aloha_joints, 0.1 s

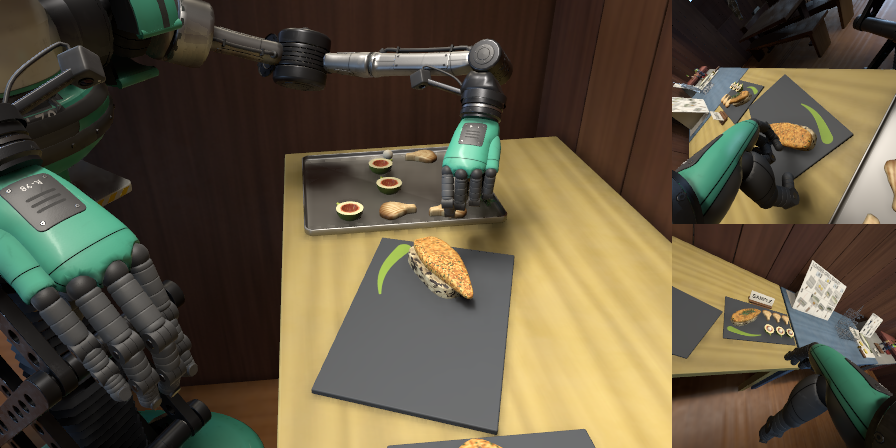R joints 84 63 -65 128 62 -87 61, 466 -183 226, 0 0 -100, 100 0 0, 96, tips 15 -12 123, 21 106 124, 4 106 125, -13 107 122, -28 104 102. L joints 54 54 -36 68 97 -90 -78, 525 361 77, -1 1 -100, -15 99 1, 21, tips 16 -21 107, 17 -70 108, 6 -44 74, -10 -40 66, -21 -39 59. Torso joints 257. Base. Camera 773 -359 504, -47 72 -51, 85 52 -4
[0.947, 0.934, -0.623, 1.187, 1.697, -1.568, -1.360, 0.22, 0.016, -0.021, 0.107, 0.017, -0.070, 0.108, 0.006, -0.044, 0.074, -0.010, -0.040, 0.066, -0.021, -0.039, 0.059, 1.472, 1.105, -1.133, 2.234, 1.080, -1.518, 1.060, 1.00, 0.015, -0.012, 0.123, 0.021, 0.106, 0.124, 0.004, 0.106, 0.125, -0.013, 0.107, 0.122, -0.028, 0.104, 0.102, 0.257, 0.000, 0.000, 0.000]

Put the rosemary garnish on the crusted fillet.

[0.810, 1.058, -0.548, 1.312, 1.723, -1.378, -1.138, 0.18, 0.016, -0.023, 0.106, 0.017, -0.067, 0.108, 0.006, -0.043, 0.075, -0.010, -0.040, 0.066, -0.022, -0.039, 0.059, 1.474, 1.105, -1.132, 2.235, 1.080, -1.520, 1.061, 1.00, 0.015, -0.012, 0.123, 0.021, 0.106, 0.124, 0.004, 0.106, 0.125, -0.013, 0.107, 0.122, -0.028, 0.104, 0.102, 0.257, 0.000, 0.000, 0.000]
